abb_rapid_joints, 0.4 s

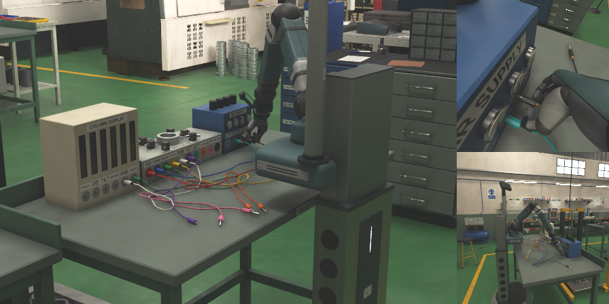R joints 34 39 112 4 66, 538 -275 28, 41 39 -83, 5 -91 -41, 11, tips 17 28 107, 17 66 108, 7 44 73. Torso joints 665. Base. Camera -1111 1775 767, 62 -73 -28, -76 -65 0
MoveAbsJ [33.7,38.7,111.6,4.4,66.1], vmax, fine, tool0;
g_MoveTo 11.3;
Set_thumb [16.9,28.3,106.8];
Set_index [17.4,65.5,108.0];
Set_middle [6.5,43.6,72.9];
Set_torso [665.2];
Set_base [0.0,0.0,0.0];

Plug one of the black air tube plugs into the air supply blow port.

MoveAbsJ [34.7,37.6,114.0,2.7,65.0], vmax, fine, tool0;
g_MoveTo 9.9;
Set_thumb [17.0,28.7,106.5];
Set_index [17.3,65.4,107.9];
Set_middle [6.5,43.6,74.2];
Set_base [0.1,0.0,0.0];
